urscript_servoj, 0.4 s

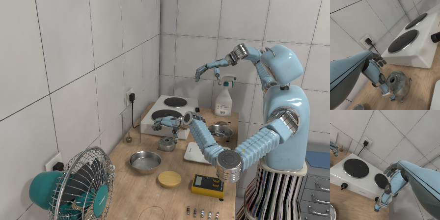R joints 90 101 -38 138 87 -90 72, 430 -240 283, 0 0 -100, 98 -18 0, 108, tips 16 23 126, 25 155 127, 7 155 127, -11 156 122, -28 156 103. L joints 53 60 -38 115 52 -52 28, 589 78 78, 13 -7 -99, -81 57 -15, 108, tips 16 -24 127, 25 -155 127, 6 -155 127, -12 -156 122, -28 -156 103. Torso joints 339. Camera 302 1307 777, 22 -89 -41, -97 -25 3
servoj([1.5712, 1.7662, -0.6634, 2.4023, 1.5143, -1.5755, 1.2563]) # right
rq_move(0) # right
set_thumb([0.016, 0.023, 0.126]) # right
set_index([0.025, 0.155, 0.127]) # right
set_middle([0.007, 0.155, 0.127]) # right
set_ring([-0.011, 0.156, 0.122]) # right
set_little([-0.028, 0.156, 0.103]) # right
servoj([0.9174, 1.0478, -0.6595, 2.0145, 0.9119, -0.9119, 0.4963]) # left
rq_move(0) # left
set_thumb([0.016, -0.024, 0.127]) # left
set_index([0.025, -0.155, 0.127]) # left
set_middle([0.006, -0.155, 0.127]) # left
set_ring([-0.012, -0.156, 0.122]) # left
set_little([-0.028, -0.156, 0.103]) # left
set_torso([0.339])

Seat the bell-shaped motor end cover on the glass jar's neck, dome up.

servoj([1.5712, 1.7653, -0.6638, 2.4028, 1.5131, -1.5761, 1.2569]) # right
servoj([0.8995, 1.0394, -0.6663, 2.0041, 0.9057, -0.8941, 0.4922]) # left
set_thumb([0.016, -0.023, 0.127]) # left
